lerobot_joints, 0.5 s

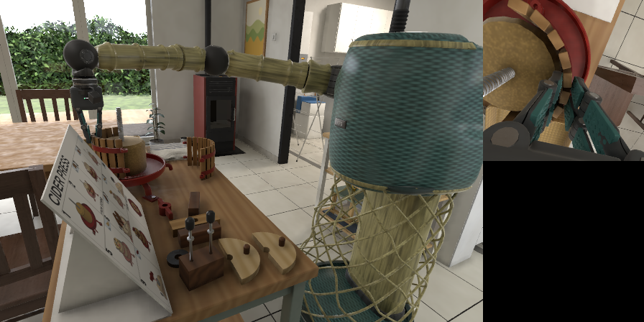R joints 98 19 81 53 100 89 -67, 990 -128 994, -1 1 -100, 98 18 0, 15. Torso joints 616. Camera 784 795 1239, -27 -90 -35, -96 27 4
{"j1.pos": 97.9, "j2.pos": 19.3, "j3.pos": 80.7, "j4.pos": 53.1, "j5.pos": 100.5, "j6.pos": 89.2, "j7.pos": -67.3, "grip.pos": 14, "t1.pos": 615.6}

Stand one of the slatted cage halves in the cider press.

{"j1.pos": 97.7, "j2.pos": 19.4, "j3.pos": 80.6, "j4.pos": 53.2, "j5.pos": 100.4, "j6.pos": 89.0, "j7.pos": -67.2, "grip.pos": 26, "t1.pos": 615.7}
